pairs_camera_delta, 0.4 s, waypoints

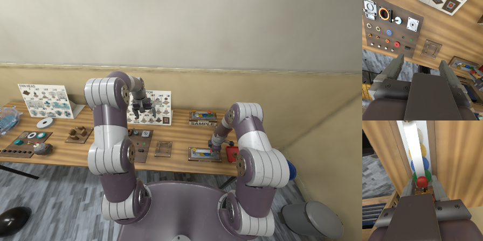R 219 208 839, 0 64 77, 5 -77 64, 46. L -216 -30 750, 0 65 76, 100 -7 6, 94. Base. Camera 861, 0 -64 -77

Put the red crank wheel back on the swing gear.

R: position x=+1 y=-9 z=-13 rotation rx=+0.2 ry=-0.4 rz=-0.1 | L: position x=+0 y=+0 z=+0 | base forward=+0 left=+0 turn_left=+0.0
